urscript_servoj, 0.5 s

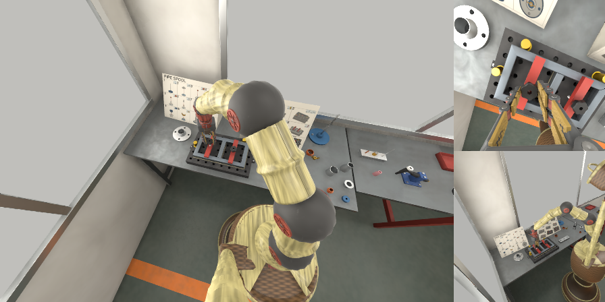R joints -34 20 30 84 0 46 -160, 532 337 130, -1 -1 -100, 24 -97 0, 39. Torso joints 237. Base. Camera 44 201 890, 49 3 -87, 7 -100 0
servoj([-0.5909, 0.3474, 0.5307, 1.4626, -0.0019, 0.8044, -2.7951])
rq_move(179)
set_torso([0.237])
set_base([0.000, 0.000, 0.0000])

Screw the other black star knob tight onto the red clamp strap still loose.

servoj([-0.5931, 0.3580, 0.5377, 1.4608, -0.0018, 0.7883, -2.7930])
rq_move(200)
set_base([0.000, 0.000, 0.0002])
